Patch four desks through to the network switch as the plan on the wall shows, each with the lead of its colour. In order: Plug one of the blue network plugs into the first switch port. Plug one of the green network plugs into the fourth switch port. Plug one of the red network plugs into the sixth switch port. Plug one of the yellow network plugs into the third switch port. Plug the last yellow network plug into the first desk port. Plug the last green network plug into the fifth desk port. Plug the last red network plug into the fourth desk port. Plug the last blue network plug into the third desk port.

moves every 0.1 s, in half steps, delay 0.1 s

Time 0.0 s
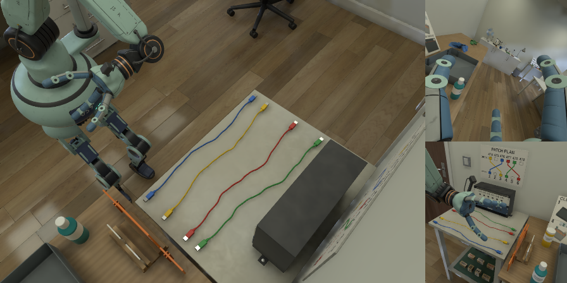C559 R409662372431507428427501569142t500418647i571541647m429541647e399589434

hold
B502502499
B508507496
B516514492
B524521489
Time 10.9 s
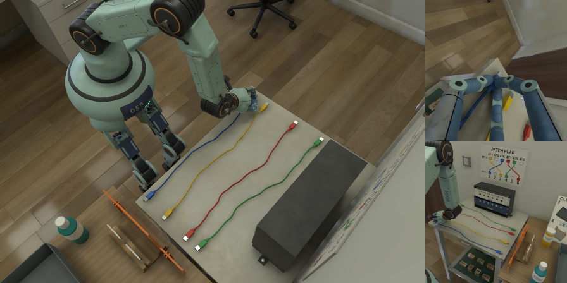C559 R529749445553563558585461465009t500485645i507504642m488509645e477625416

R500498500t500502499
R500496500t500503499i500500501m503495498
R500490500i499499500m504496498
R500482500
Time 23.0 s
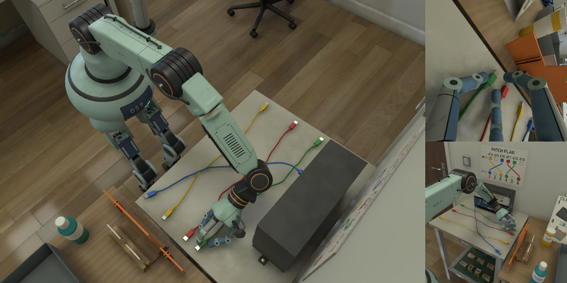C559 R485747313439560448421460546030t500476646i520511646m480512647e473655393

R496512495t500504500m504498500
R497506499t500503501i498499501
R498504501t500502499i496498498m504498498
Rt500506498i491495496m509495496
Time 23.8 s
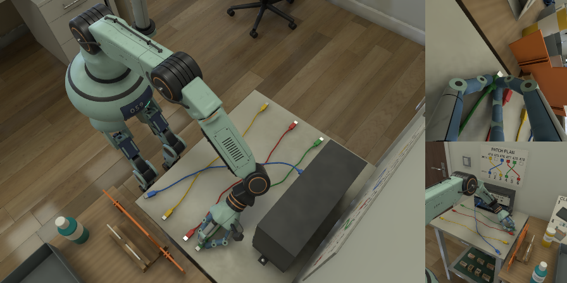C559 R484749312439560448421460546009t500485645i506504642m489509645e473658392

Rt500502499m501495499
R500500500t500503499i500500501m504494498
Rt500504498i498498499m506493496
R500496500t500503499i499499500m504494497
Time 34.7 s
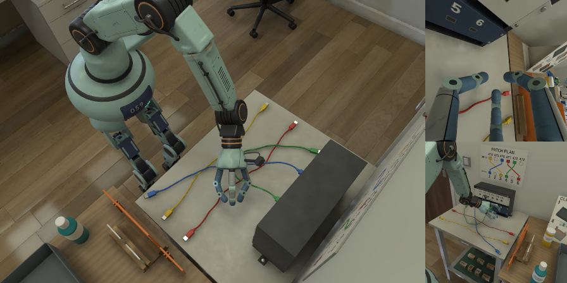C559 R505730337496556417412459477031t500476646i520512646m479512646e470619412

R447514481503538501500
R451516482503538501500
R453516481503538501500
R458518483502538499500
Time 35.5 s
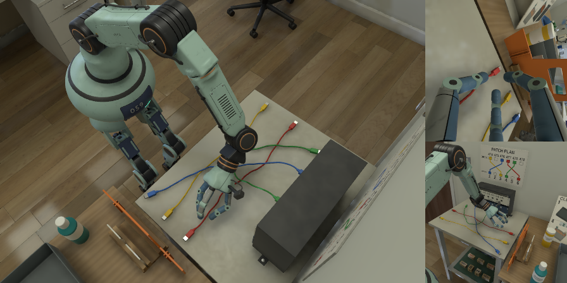C559 R485737329454560435412460525031t500476646i520512646m479512646e471630404

R491514495500520500500
R497508497500512500500
hold
hold
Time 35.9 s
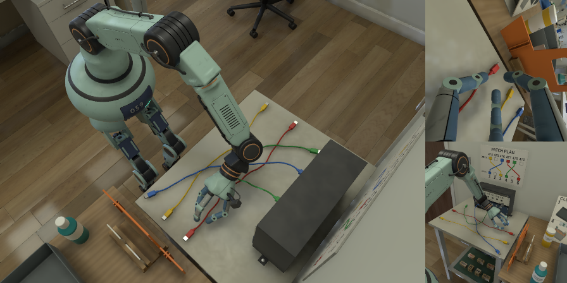C559 R484740328446561442416460536031t500476646i520512646m479512646e473635401

hold
R491506493
R480512483
R471520473498500501500
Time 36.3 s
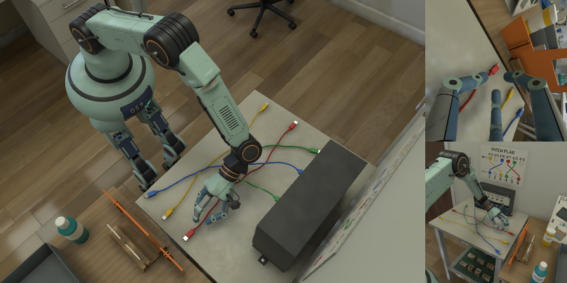C559 R482740327446561441416460536031t500476646i520512646m479512646e472636400

R467524468
R471526473498500501500
R479526481t500503500i498499500m502499500
R487524486t500502500i496498499m504498499
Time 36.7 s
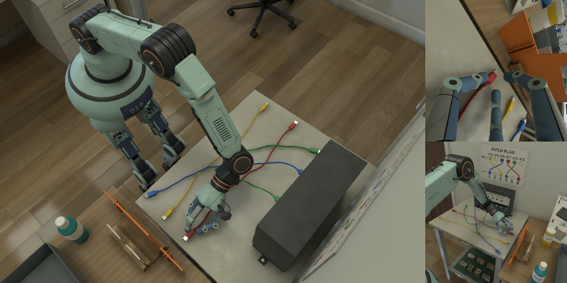C559 R476746321446560441416460537031t500476646i520512646m479512646e470639396

R492518490500500500500t500503500i496498500m503498500
R496512495t500504500i497498500m503498500
Rt500501500i499499500m501500500
R498504501t500504499i494496497m506497498
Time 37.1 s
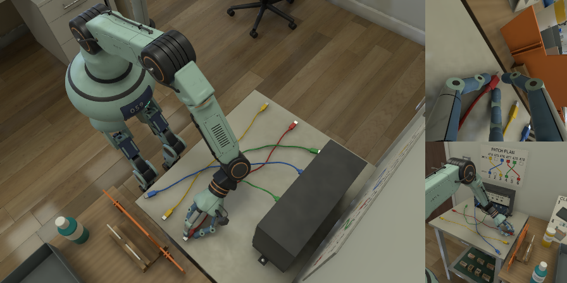C559 R475749320446560441416460537022t500481646i516509646m483510646e470643394

Rt500507497i489494494m511494495
Rt500508497i488493494m512493494
Rt500505498i493496497m507495496
Rt500502500i502501502m500496500
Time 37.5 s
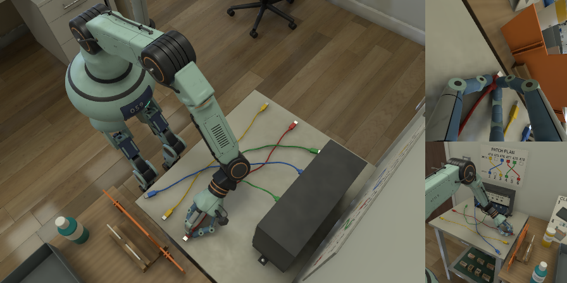C559 R475749320446560441416460537008t500484645i506503641m490509644e470643394

Rt500501500i505503503m498496500
Rt500502499i503502501m500495499
Rt500501499i502502501m500497499
R502498499t500503500i500500501m503496499
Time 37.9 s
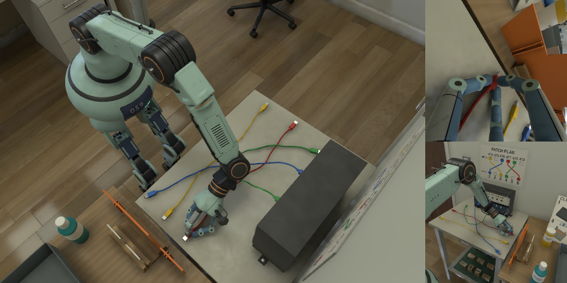C559 R475749320446560441416460537012t500484645i509505643m487508645e470643394

R502496499
R500488500t500503499i499499500
R498482501t500504498i498499499m504496498
R500478500
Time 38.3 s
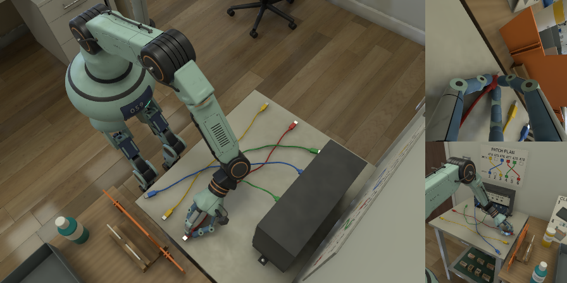C559 R475748320446560441416460537012t500484646i509505644m487508646e470642394

R500482500
R500490500
R500496500
hold
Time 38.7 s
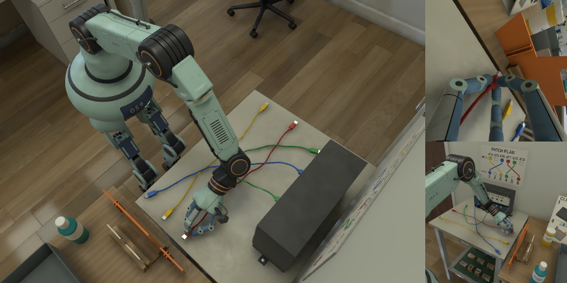C559 R475745320446560441416460537011t500484646i508505643m487508646e469639395

hold
R493490505500494500500t500505498i498499499m505494497
R487482510498486501500t500509496i494496497m510492494
R484478509498478501500t500510496i493496497m511491494
R485480506498470501500
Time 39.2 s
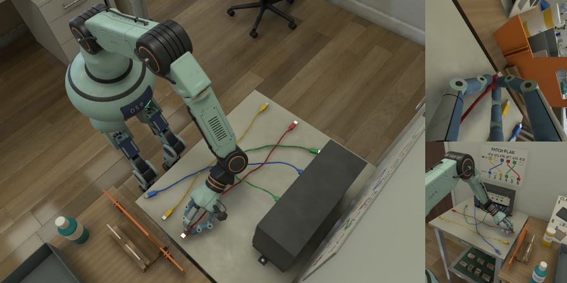C559 R473742320449559438414460533009t500485646i506504642m488508645e468635396

R488480503498466501500t500510495i496498497m511489493
R494484500498464501500t500512494i494496496m514487491
R498486496498462501500t500515492i491495494m517486488
R500486494498462501500i492496495
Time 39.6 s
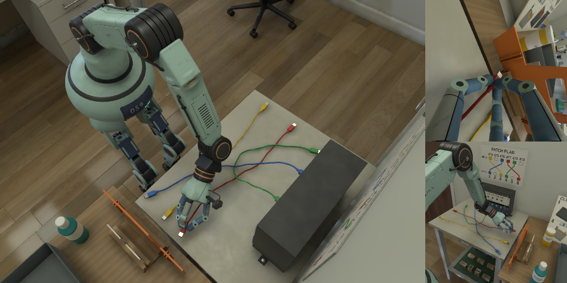C559 R472738321465558426409460512005t500486646i503502641m488508646e464626398

R505488491498462501500i493496495m516485488
R511490491498460501500
R516494491497460499500
R520494491497462499500t500517490i491495493m519483485
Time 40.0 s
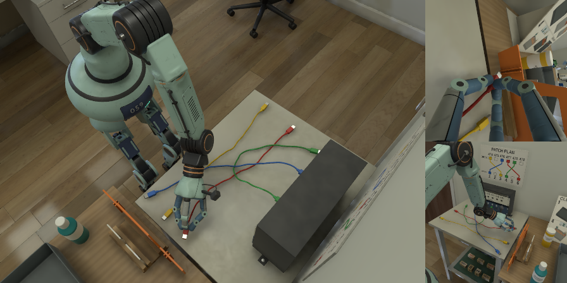C559 R473736319487556418410459486004t500486645i502501641m488508646e459620397

R526496494497462499500t500519489i489494492m521482483
R533498495497460499500t500521487i487492490m524481480
R538498497497460499500i487493490m524480480
R543498499497460499500
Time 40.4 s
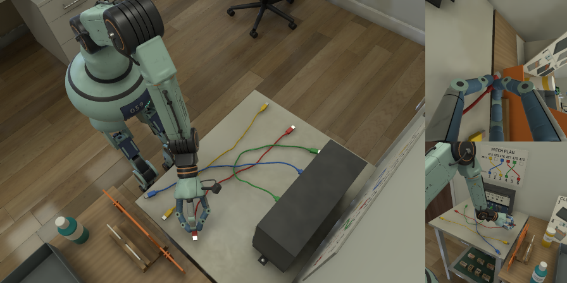C559 R480735317511555417417459462004t500486645i502501640m488508645e455619395

R550500505497460497500i488493491m523480480
R557502511497462497500
R566502518497460497500
R573500524497460497500
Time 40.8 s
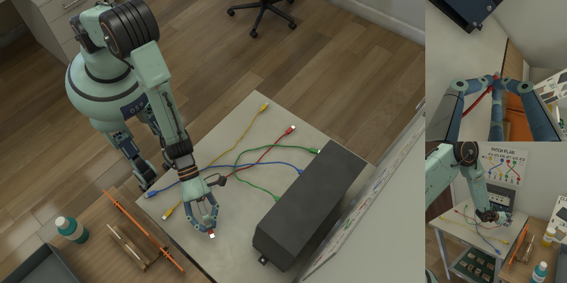C559 R491735319535553422431458441003t500486645i501501640m488508645e453620393

R579500532499460498500
R586500540499462498500m523479479
R588502539498468496500
R583502532498476496500
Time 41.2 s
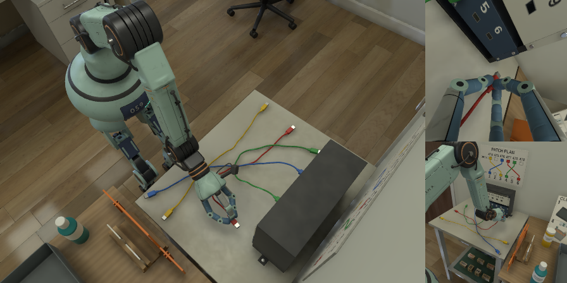C559 R508735326556551435450458424003t500486645i501501640m488508645e455621393

R564504512499486498500i489494492m523478479
R543504493t500519489i492495494m520480482
R521502489500496500500t500515492i497498498m515482486
hold
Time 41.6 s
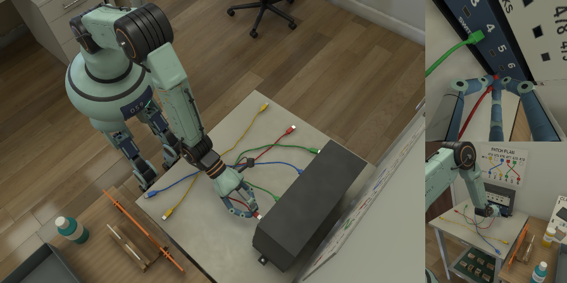C559 R522736330563550441458458420004t500486645i501501640m488508645e460625395

Ri497499499
hold
R502500499
R502502495497500497500
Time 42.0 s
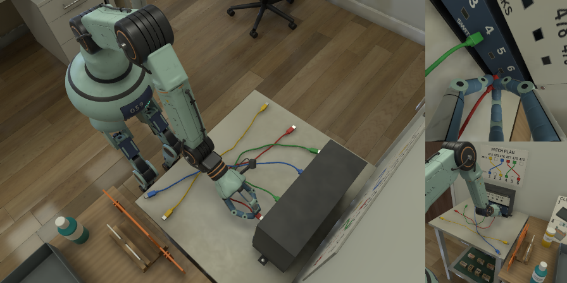C559 R523736329564550442459458419004t500486645i502501641m488508645e459625394

R505502491494502496500
R509502490
R510500492
R510500492i498499499m516481486
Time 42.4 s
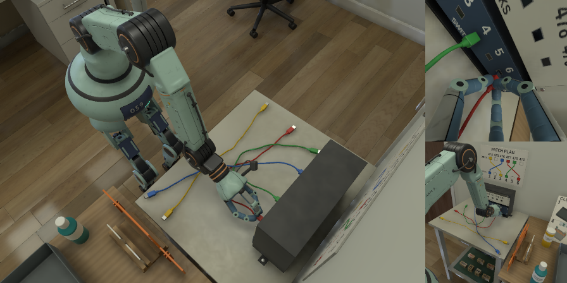C559 R524736327564547440458456420004t500486645i502501641m488508645e460627394

R510500492
R511500489
R513498486t499518489i496498498m519480483
R515500485t499521488i493497496m521479481
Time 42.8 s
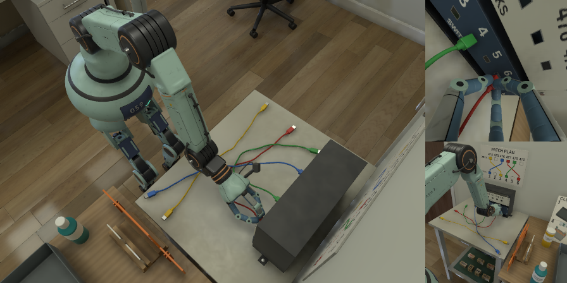C559 R526736326564547440458457420004t500486645i502501641m488507645e461628394

R517500484t499523486i491496494m524478478
R517500484t499523486
R513502486t499521487m523478479
R508500492t500520488i486492488m526485481
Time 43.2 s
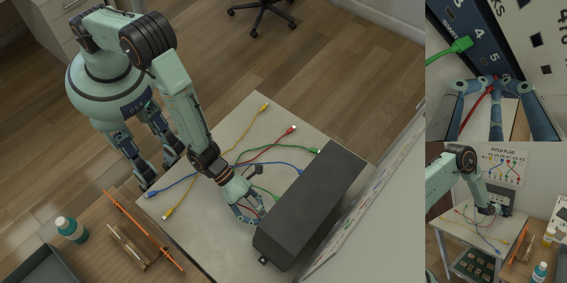C559 R527736325564548440458457420004t500486645i501501640m488507645e461629393

R505500496
R500500500
R498500501
R498500501
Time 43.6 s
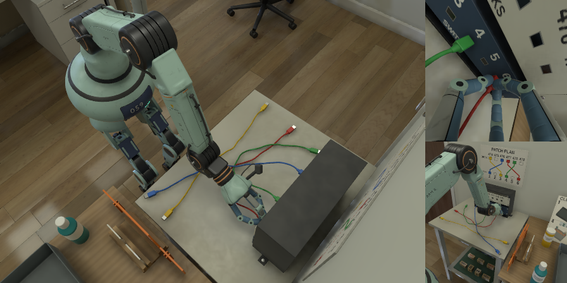C559 R527736325564547440458457420003t500486645i501501640m489508645e461628393

hold
Rt500517490i488493490m521484484
Rt500513493i493495494m516487488
Rt500510495i494496496m513490492
Rt500504499i498499499m505497498
Rt500499500i501501500m499500500
Rt500498500i502501500m498501500
hold
Ri502501500
Rt500500499
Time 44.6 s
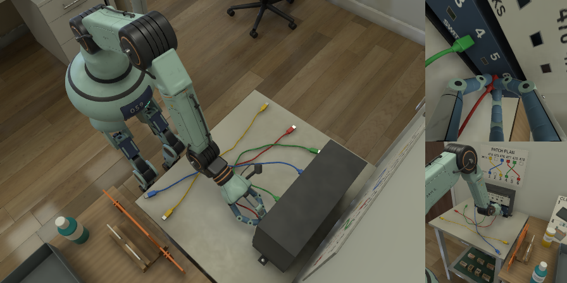C559 R527736325564547440458457420009t500483646i503502640m486510646e461628393

hold
R499498503t500497499i502502500m498501499
R491486510500496500500m498501500
R484474518500492500500t500496500i508505502m496502500
R481474523501482502500t500497501i511506504m496501501
R486480530503472503500t500497502i512506505m496501501
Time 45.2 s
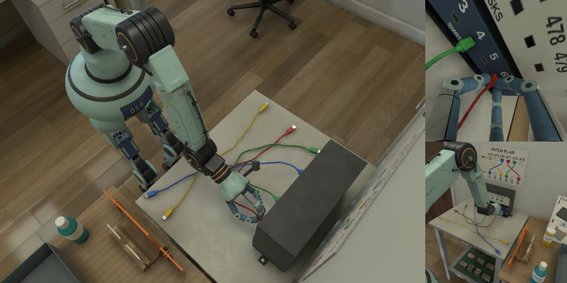C559 R525733327566547442460456419015t500480645i507505641m484511645e459625394

R491486541503466503500i509504504m497501501
R495490554504462505500i506503503
R498492568502460506500t500499500
R501494580502460504500m499500500
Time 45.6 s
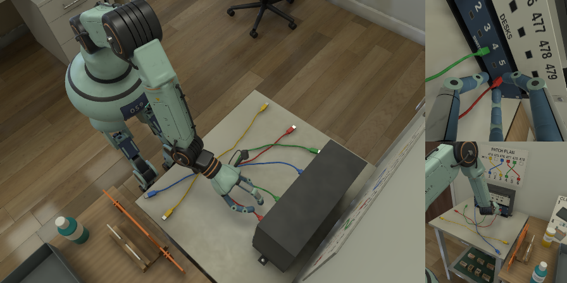C559 R523729336576550459481457412029t500477646i519511646m480512646e454619394

R504498592503458503500i501501500
R504500598504458505500
R507502604502460506500
R511504608502460504500
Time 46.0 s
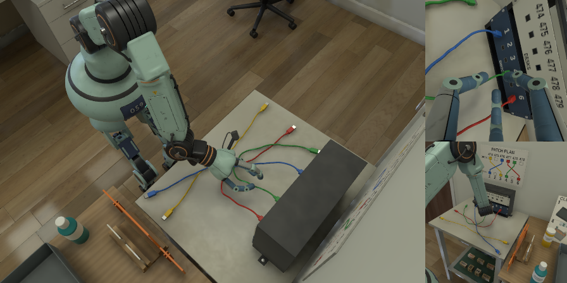C559 R523729356583553483509458410031t500476646i520512647m480512646e452615396

R512508610502460504500
R512510612500460504500
R514510611500460504500
R514512611500460504500
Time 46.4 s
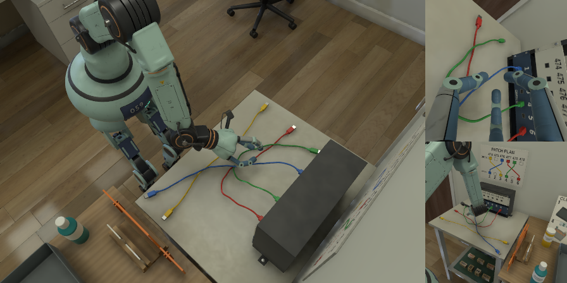C559 R525730379583556507535458416031t500476646i520512646m480512646e454613400

R515514607500460504500
R515516602500458504500
R515518593500458504500
R516520584500460504500
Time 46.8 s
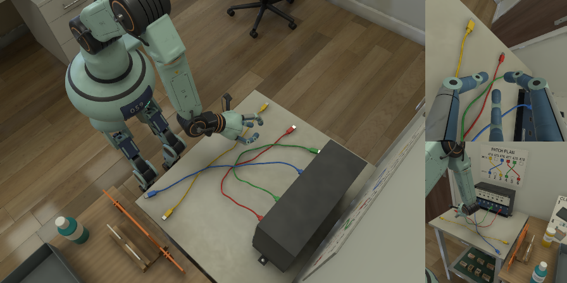C559 R528733403575559529559459430031t500476646i520512646m480512646e460614405

R514522574500460504500
R512522564498462505500
R511520547497462503500
R511520532499466503500
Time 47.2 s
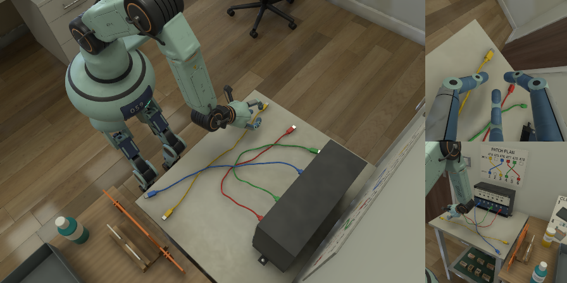C559 R530738420562562549578461451031t500476646i520512646m480512646e466617408

R508516518499474503500
R504510509498484501500
R502504504500492500500
hold
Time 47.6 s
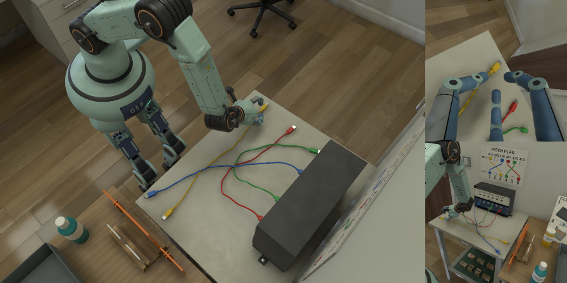C559 R532741425550563559586461468031t500476646i520512646m480512646e470622409

hold
hold
hold
R513508514
R525516529501498497500
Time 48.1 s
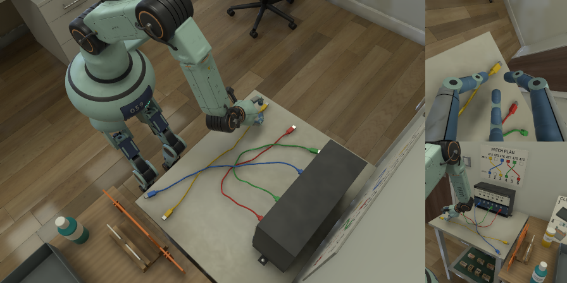C559 R532741426549563560587462469031t500476646i520512646m480512646e470622409

R530524535503498497500
R529528533503498497500
R522528526t500503499i496497498m504497498
R513524516t500504500i496498500m504498500
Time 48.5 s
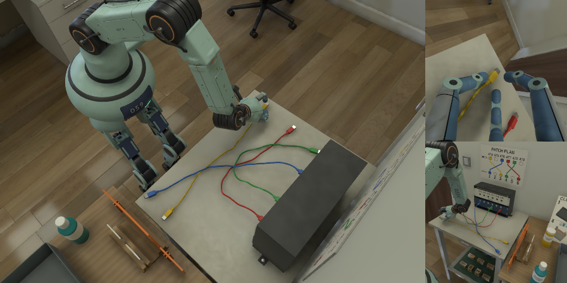C559 R537746432550561561587461469031t500476646i520512646m480512646e475627411

R507514506
R500508500t500503501i498499501m502499501
Rt500501500i498498499m502498499
R500504500t500505498i492495496m507495496
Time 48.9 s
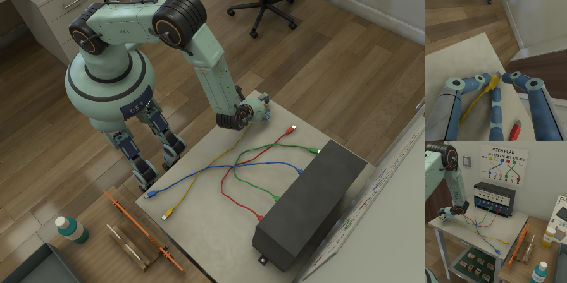C559 R539749435550561562587460469022t500482646i517510646m484510646e478630412

Rt500508496i487492493m512492493
Rt500508497i488493494m512493494
Rt500504499i497498499m505495498
Rt500501500i505503503m499496500
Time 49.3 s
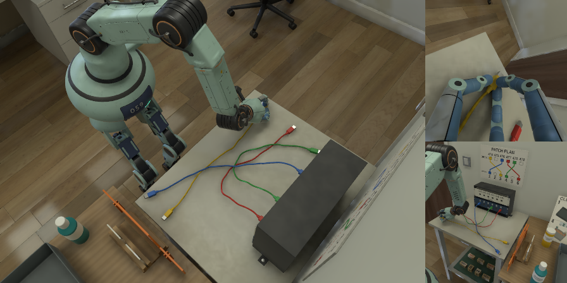C559 R539750435550561561587460469008t500485644i506503641m489509644e478631412

Rt500502499i504502502m501495499
R500500500t500501500i504502502m500495499
R500496500
R500488500t500501500i501501501m502496499
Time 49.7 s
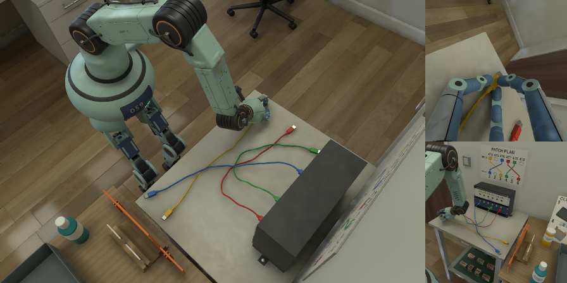C559 R539749435550561561587460469012t500485645i510505643m487509645e478631412

R500482500t500503499i499500500m503496499
R500480500
R500480500
R500488500
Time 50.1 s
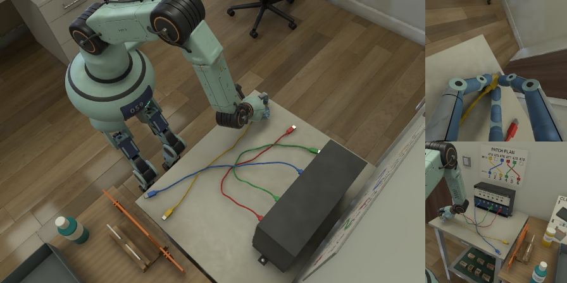C559 R539746435550561561586460469013t500484646i510506644m486508646e476628412

hold
hold
hold
hold
R509492501500506500500t500507497i496497498m508494496
